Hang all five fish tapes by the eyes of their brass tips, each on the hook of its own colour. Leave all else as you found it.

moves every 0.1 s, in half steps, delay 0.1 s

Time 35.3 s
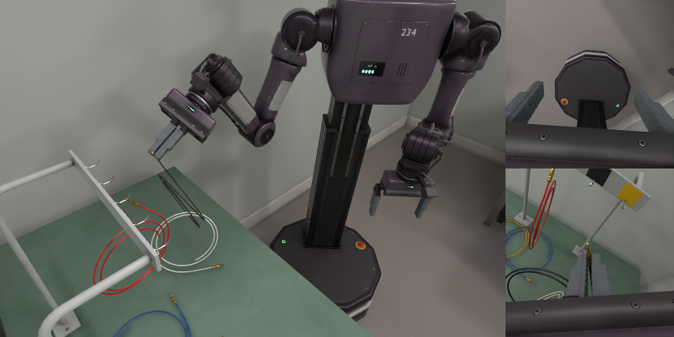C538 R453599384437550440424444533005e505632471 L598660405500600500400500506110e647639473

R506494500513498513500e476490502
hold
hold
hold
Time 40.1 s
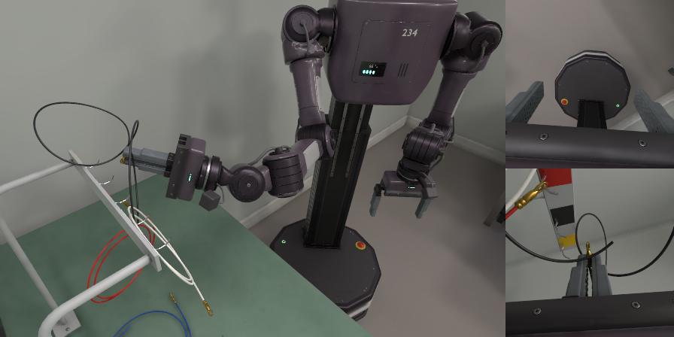C538 R446587368404471503529406517005e546621433 L598660404500600500400500506110e647639473

R493514496479504499500
R491516494490502501500
R489514494
R493508499499500499500
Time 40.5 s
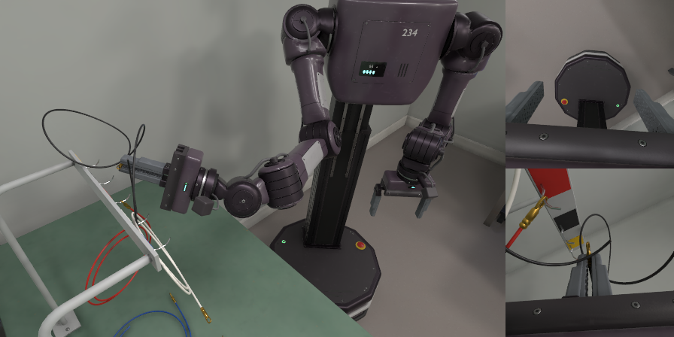C538 R444590366405471508530408526005e546617429 L598660405500600500400500506110e647639473

R499502501
hold
hold
hold
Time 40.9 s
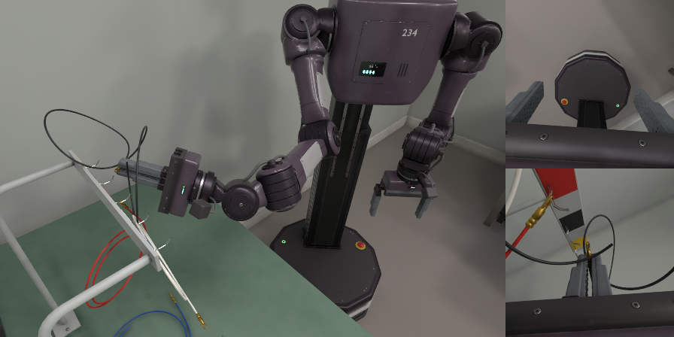C538 R444591366404472508529408526005e546617428 L598660405500600500400500506110e647639473

hold
hold
hold
hold
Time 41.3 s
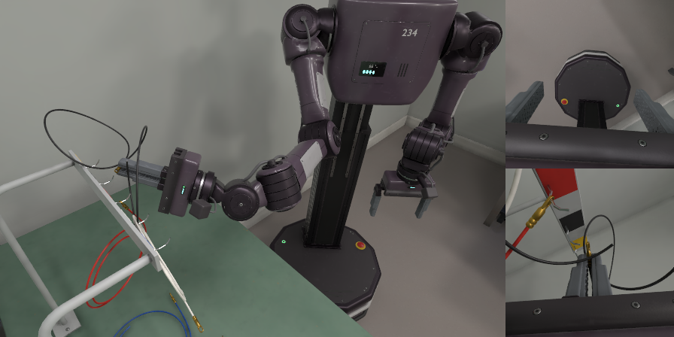C538 R444591366404472508529408526005e546617428 L598660405500600500400500506110e647639473

hold
hold
hold
hold
